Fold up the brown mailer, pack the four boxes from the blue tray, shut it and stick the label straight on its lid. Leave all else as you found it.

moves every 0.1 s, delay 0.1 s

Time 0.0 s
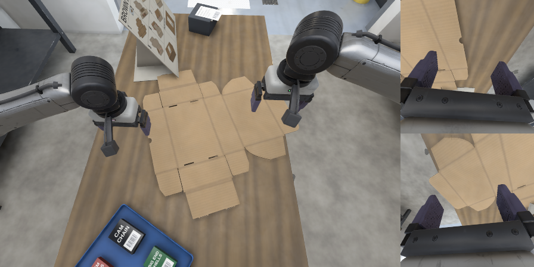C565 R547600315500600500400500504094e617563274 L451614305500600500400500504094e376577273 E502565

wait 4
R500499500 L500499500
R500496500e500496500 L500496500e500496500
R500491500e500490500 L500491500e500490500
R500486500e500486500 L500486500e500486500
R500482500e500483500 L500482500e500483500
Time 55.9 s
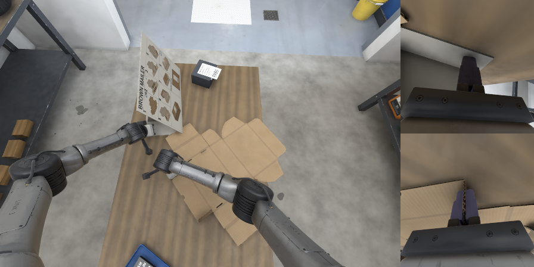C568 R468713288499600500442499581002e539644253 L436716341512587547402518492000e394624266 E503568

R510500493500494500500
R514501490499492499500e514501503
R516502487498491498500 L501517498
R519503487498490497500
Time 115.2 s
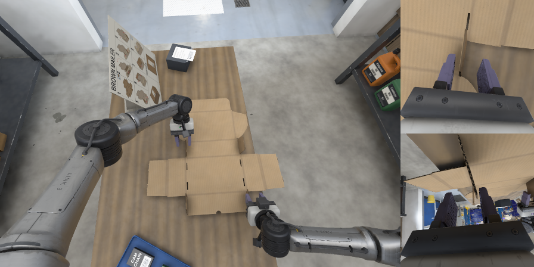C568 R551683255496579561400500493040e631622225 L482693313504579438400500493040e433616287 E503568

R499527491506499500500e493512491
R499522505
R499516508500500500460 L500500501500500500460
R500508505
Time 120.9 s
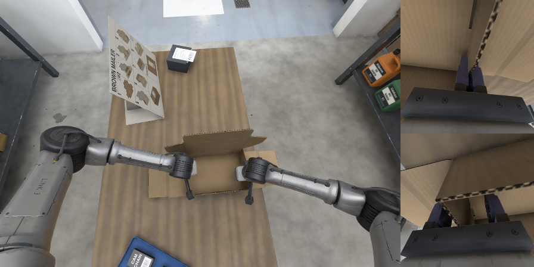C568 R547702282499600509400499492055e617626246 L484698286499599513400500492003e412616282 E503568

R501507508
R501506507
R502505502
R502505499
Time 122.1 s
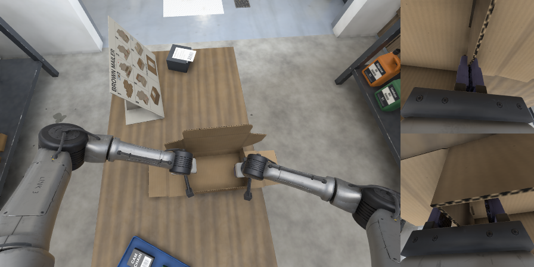C568 R547703285499600510400500493054e615626247 L484697286500600508400500491003e412614283 E503568

R501505498501500500460
R501505498501500500464
hold
hold
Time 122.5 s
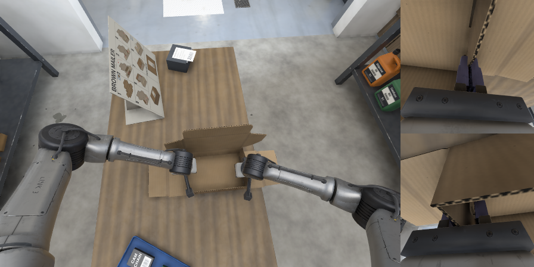C568 R547703285499600510400500493018e615626247 L484697286499600508400500491003e412614283 E503568

hold
hold
hold
L500500499500501500518
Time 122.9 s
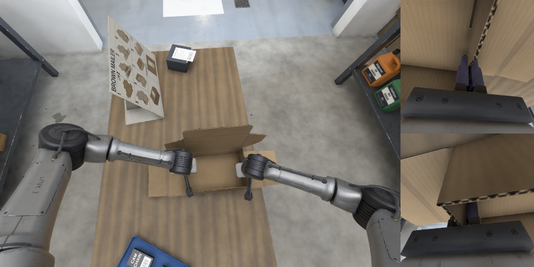C568 R548703285499600510400500492003e615626247 L484697286499600508400500491003e412614283 E503568

hold
hold
hold
hold
hold
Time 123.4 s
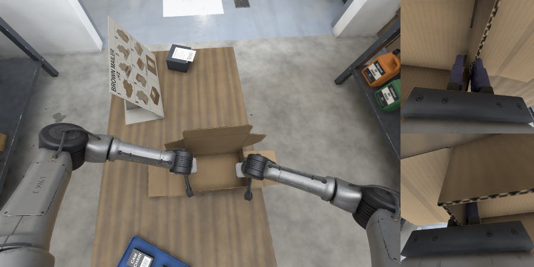C568 R548703285500600510400500492003e615626247 L485697286500600508400500492021e412614284 E503568

L499499499
L499490497
L498479494499500500540
L492468490499500500540
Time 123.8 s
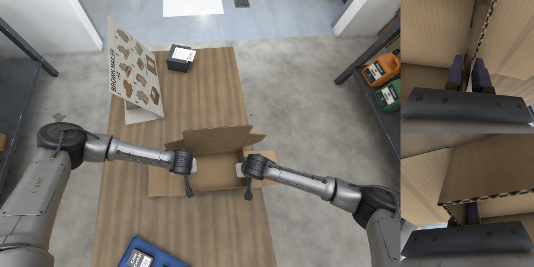C568 R548703285500600510400500492003e615626247 L484694286500600508400500492021e411613284 E503568

L483465485498500500540
L467475481498500500540e466482494
L453490479498500500540e456485485
R498505498501501502500 L443500478498500500540e450487476
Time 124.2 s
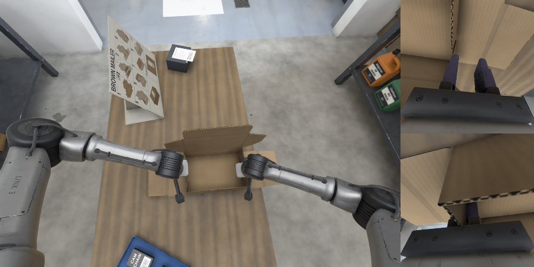C568 R548703285500600510400500492003e615626247 L475682279500600506400501492035e401606283 E503568

R498505498501501503500 L440504479497500500535e449487470
R499505498501501503500 L440510484e452486468
R499505498501501504500 L440515489498501501500
L441518493498501500500
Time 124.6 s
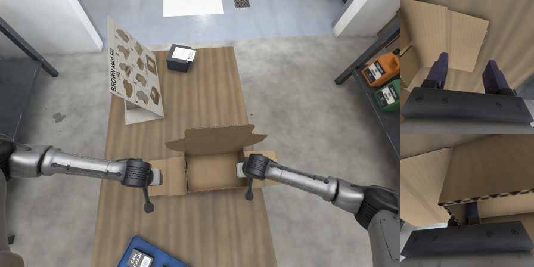C568 R548703285497600509400498492003e616625247 L450685272500600503400501492066e380600271 E503568

L444521495497500500500
R498505498 L455527496
R498505498501500501500 L471532497e495504491
L490532498
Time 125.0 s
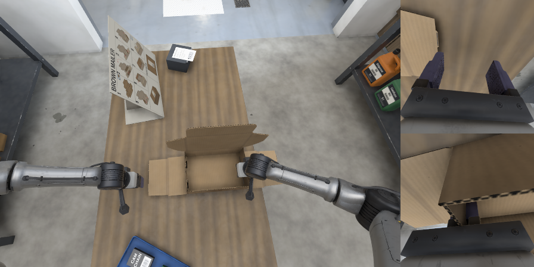C568 R548703285496599509400496493003e617625246 L429695270500600500400500493074e367596258 E503568

L504527501
L511516500
L511506500
L509500500
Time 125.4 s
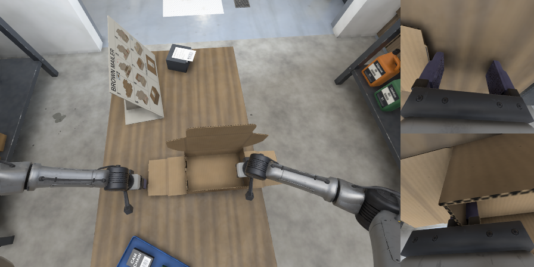C568 R548703285495599509400496492003e616625246 L431704270500600500400500493074e371602260 E503568

L509497500
R498505498501501500500 L508489500
R498505498501501498500 L510480500
R498505498501501497500 L514469500e498487505
